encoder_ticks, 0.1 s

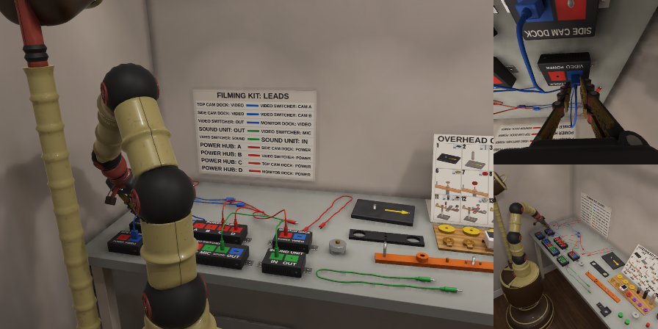R joints -54 0 28 101 -41 35 78, 462 420 894, 52 7 -85, -13 99 1, 19. Torso joints 26. Base. Camera -564 -447 1489, 86 40 -33, 41 -91 -4
1429,2049,2368,3194,1576,2448,2940,19,26,0,0,2048

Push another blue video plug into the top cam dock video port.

1435,2055,2357,3192,1609,2456,2906,29,26,0,0,2048
